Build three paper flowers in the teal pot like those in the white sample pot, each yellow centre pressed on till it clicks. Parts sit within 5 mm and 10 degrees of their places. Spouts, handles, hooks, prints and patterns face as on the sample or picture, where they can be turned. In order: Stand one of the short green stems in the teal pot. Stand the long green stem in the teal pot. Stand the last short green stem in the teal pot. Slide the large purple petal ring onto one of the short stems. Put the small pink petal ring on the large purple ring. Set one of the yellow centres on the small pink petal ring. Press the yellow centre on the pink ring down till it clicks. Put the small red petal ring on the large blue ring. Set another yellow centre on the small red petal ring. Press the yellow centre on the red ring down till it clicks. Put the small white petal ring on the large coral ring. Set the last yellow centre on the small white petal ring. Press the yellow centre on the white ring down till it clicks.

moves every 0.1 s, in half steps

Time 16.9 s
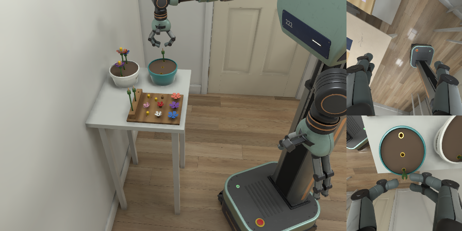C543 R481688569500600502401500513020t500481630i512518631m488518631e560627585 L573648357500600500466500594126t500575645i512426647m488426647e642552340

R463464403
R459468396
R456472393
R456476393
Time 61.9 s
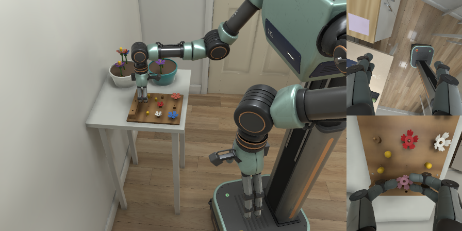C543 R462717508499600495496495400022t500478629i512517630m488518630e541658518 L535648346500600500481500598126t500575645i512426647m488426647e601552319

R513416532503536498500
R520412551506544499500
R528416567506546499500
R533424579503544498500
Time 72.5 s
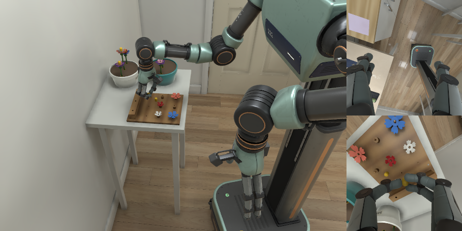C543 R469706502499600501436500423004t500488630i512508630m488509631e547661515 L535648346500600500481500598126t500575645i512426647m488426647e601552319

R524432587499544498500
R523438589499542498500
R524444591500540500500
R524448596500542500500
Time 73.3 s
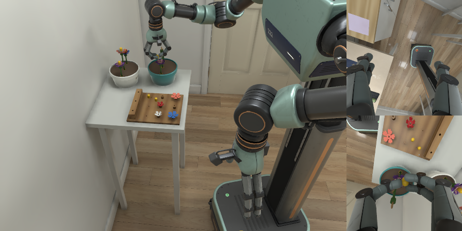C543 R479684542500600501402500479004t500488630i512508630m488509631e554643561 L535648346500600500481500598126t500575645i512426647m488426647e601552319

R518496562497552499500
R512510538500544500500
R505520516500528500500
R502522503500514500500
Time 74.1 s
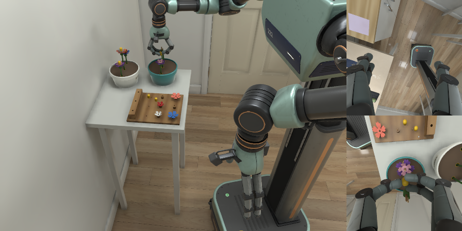C543 R481688551500600500401500513004t500488629i512509631m488509630e559636569 L535648346500600500481500598126t500575645i512426647m488426647e600552319

hold
hold
hold
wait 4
R501506490
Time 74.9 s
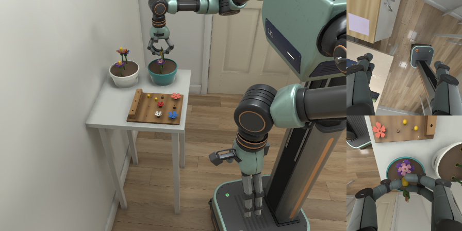C543 R481688551500600500401500512004t500488629i512509631m488509630e558636569 L535648346500600500481500598126t500575645i512426647m488426647e600552319

R500514481
R498518482
R500516488
hold
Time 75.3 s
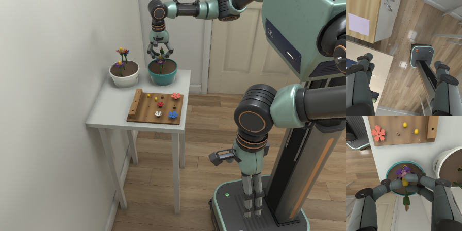C543 R481692547500600500401500512004t500488629i512509631m488509630e558641564 L535648346500600500481500598126t500575645i512426647m488426647e600552319

R503502501
hold
Ri500499499
hold
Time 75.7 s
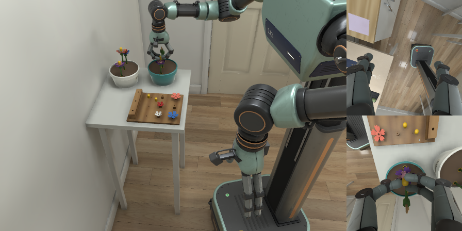C543 R481692548500600500401500512004t500488629i512509631m488509630e558641564 L535648346500600500481500598126t500575645i512426647m488426647e600552319

hold
R502502499
R502508499
R503510501
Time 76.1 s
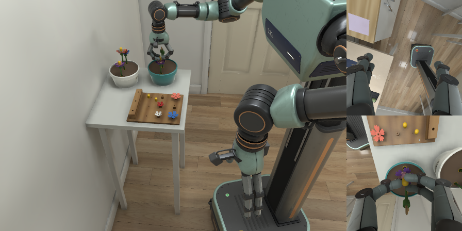C543 R480693547500600500401500512004t500488630i512508631m488509630e558641564 L535648346500600500481500598126t500575645i512426647m488426647e600552319

R501508502m500498499
R501504502t500501500m500499500
R502500499t500499500i500501500m500501500
R502498499t500498500i500503500m500502500
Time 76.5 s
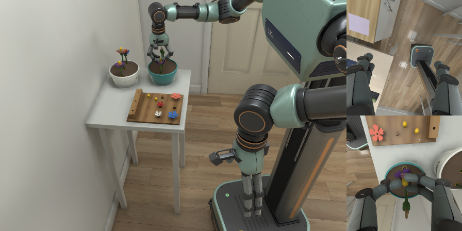C543 R480694547500600500401500512004t500487630i512508631m488510631e558642563 L535648346500600500481500598126t500575645i512426647m488426647e600552319

Rt500496500i500504500m500504500
Rt500495500i500505500m500505500
Rt500495500i500508500m500507500
Ri500506500m500505500
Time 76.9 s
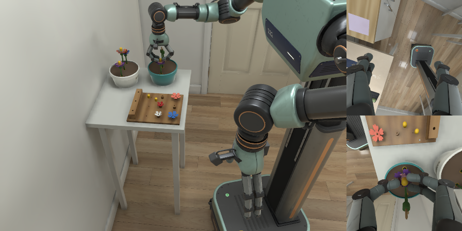C543 R480694547500600500401500512015t500482630i512514631m488515631e558642563 L535648346500600500481500598126t500575645i512426647m488426647e600552319

hold
hold
hold
hold
R500498500
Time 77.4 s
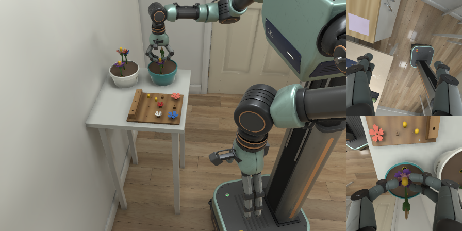C543 R480694547500600500401500512020t500481630i512518631m488518631e558642563 L535648346500600500481500598126t500575645i512426647m488426647e600552319

hold
R500498500
hold
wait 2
R503490501t500503500i500499500m500499500
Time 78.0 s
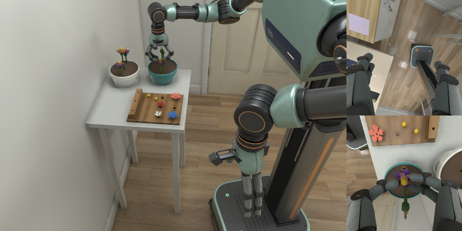C543 R480694547500600500401500512020t500481630i512518631m488518631e558642563 L535648346500600500481500598126t500575645i512426647m488426647e600552319

R503482501t500504499i500498499m500498499
R506482501500500496500t500506500i500495500m500495500
R508486502500500488500i500495500m500495500
R507494500499500484500t500503500i500495500m500496500
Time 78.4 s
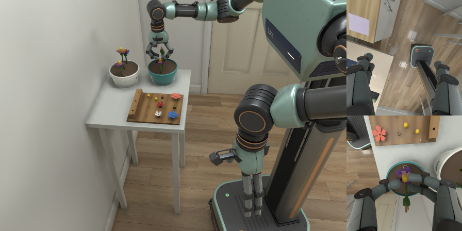C543 R481691548504600500401504512011t500486630i512514631m488514630e556642563 L536648346500600500481500598126t500575645i512426647m488426647e600552319

R502498499497500483500t500503500i500495500m500495500
R502502499497500488500t500503500i500495500m500495500
R502502499500500493500t500503500i500495500m500495500
Rt500504500i500495500m500495500
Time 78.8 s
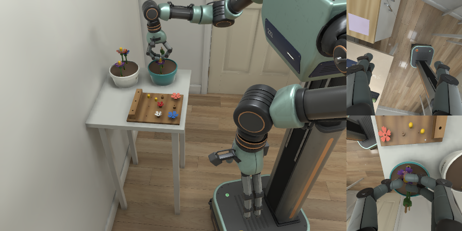C543 R481692547513599498402513512002t500489630i512508631m488509630e552644558 L535648346500600500481500598126t500575645i512426647m488426647e600552319

Rt500504500i500496500m500495500
R503498501500500500500t500504500i500497500
Rt500501499m500499499
Rt500501499i500498499m500499499
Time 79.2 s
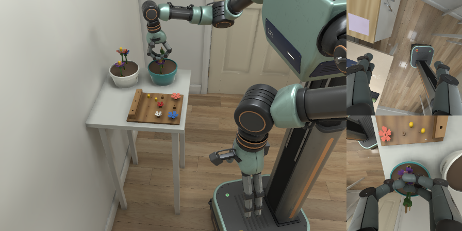C543 R481692547514599499402514512000t500493629i512505631m488505630e551644558 L535648346500600500481500598126t500575645i512426647m488426647e601552319

R501504502t500501499i500498499m500499499
R501510502
R504512502
R504514502m500499500
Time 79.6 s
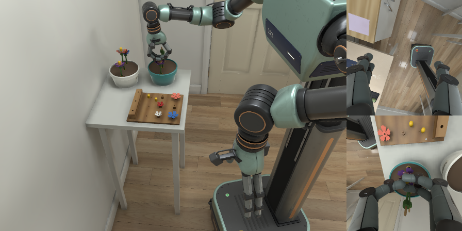C543 R481693547514599499402514512000t500494628i512504630m488504630e551645557 L535648346500600500481500598126t500575645i512426647m488426647e600552319

R504518502
R504524502
R502528503
R503530505499500498500
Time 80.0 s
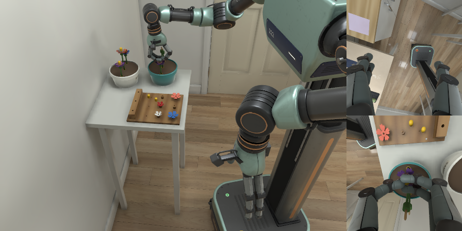C543 R481695547513599499402513512000t500492629i512501627m488501627e552645557 L536648346500600500481500598126t500575645i512426647m488426647e600552319

R505530504
R508534505
hold
hold
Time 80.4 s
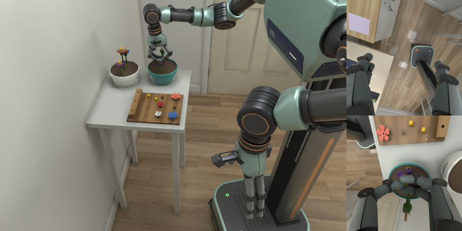C543 R481695547512599499401512512000t500492628i512501626m488501626e552645556 L536648345500600500481500598126t500575645i512426647m488426647e600552319

hold
hold
hold
hold
R505524504
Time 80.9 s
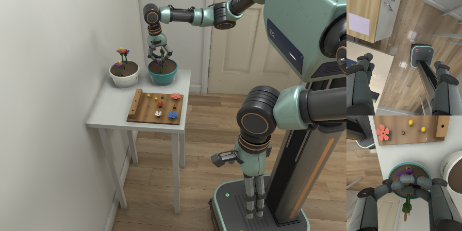C543 R481695547512599499401512512000t500491628i512501626m488501626e552645557 L536648346500600500481500598126t500575645i512426647m488426647e600552319

R507514503
R505504504
R504498502
R503496501
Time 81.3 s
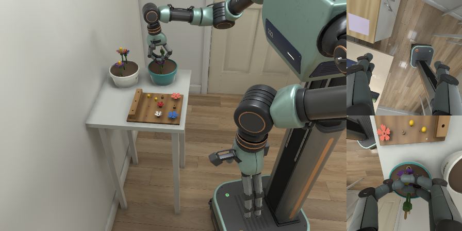C543 R481694547514599499402514512000t500492629i512502628m488502628e552645557 L535648346500600500481500598126t500575645i512426647m488426647e600552319

R504494500
R504492500
R504492500
R503492501
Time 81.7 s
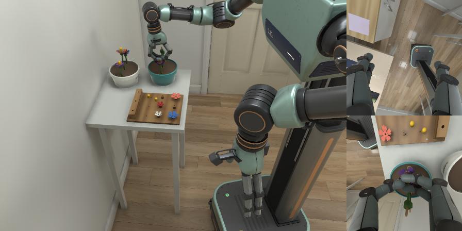C543 R482693547514599499402514512000t500493629i512503629m488503630e552644558 L535648346500600500481500598126t500575645i512426647m488426647e601552319

R501490502
R502480499501502502500
R503474493502506503500
R503482470503516508500t500496500i500506501m500506501
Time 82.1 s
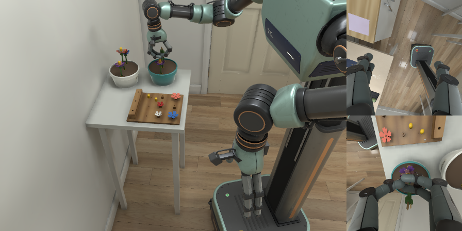C543 R481689546512599499402512516000t500493629i512503629m488503630e552643559 L535648346500600500481500598126t500575645i512426647m488426647e601552319

R502494440504528514500t500485502i500518502m500518502
R504506412503530517500t500478500i500524501m500524501
R508512396502528515500t500481500i500521500m500520500
R512518391501524509500
